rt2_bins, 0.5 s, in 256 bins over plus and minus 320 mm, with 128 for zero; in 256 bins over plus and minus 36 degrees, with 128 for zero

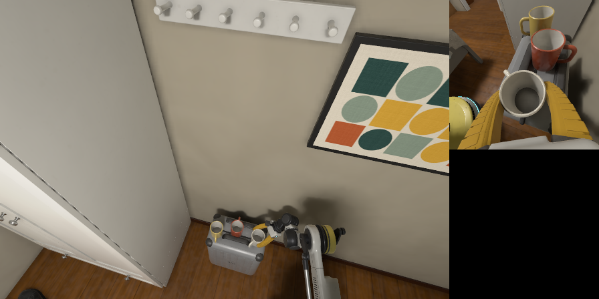R 575 -124 587, 21 60 -77, 94 -33 0, 75. Camera 271 281 2002, 55 -32 -77, -49 -87 1

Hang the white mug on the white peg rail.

0 128 128 140 128 128 128 110
